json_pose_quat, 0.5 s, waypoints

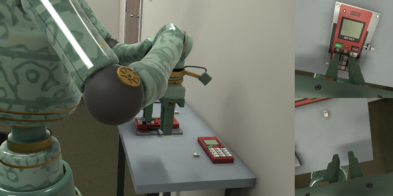R 358 -208 879, 1 -1 -100, 1 -100 1, 20. L 355 12 824, 0 0 -100, 1 -100 0, 20. Base. Camera 160 -924 1196, 19 93 -31, 98 -18 6
{"right": {"position": [0.358, -0.208, 0.879], "rotation": [0.003, 1.000, 0.005, 0.004], "gripper": 0.020}, "left": {"position": [0.355, 0.012, 0.824], "rotation": [0.001, -1.000, -0.007, 0.000], "gripper": 0.020}, "base": [0.000, 0.000, 0.000]}

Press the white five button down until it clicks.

{"left": {"position": [0.356, -0.003, 0.821], "rotation": [0.001, -1.000, -0.011, 0.000]}}
